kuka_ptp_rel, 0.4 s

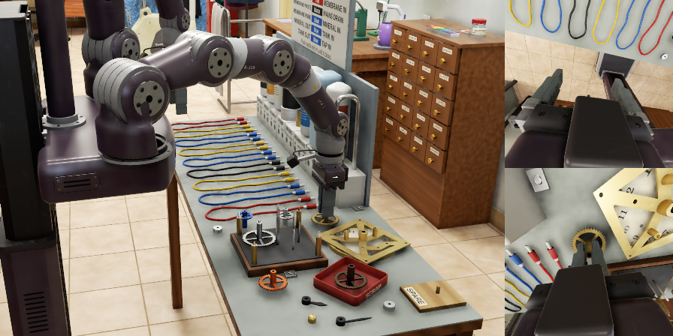R joints -24 76 10 52 0 42 26, 536 24 35, 0 0 -100, -4 -100 0, 14. L joints 43 -6 41 121 0 24 -44, 238 356 235, 0 -1 -100, -1 -100 1, 94. Torso joints 782. Base. Camera -47 -1241 711, 27 88 -38, 96 -29 1

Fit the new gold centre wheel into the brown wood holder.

R: PTP_REL {A1 0.07, A2 -6.51, A3 1.63, A4 5.30, A5 -0.03, A6 -0.42, A7 0.19}
R: GRIP(0.0)
L: PTP_REL {A1 0.06, A2 -0.06, A3 0.02, A4 0.07, A5 0.03, A6 -0.05, A7 -0.08}
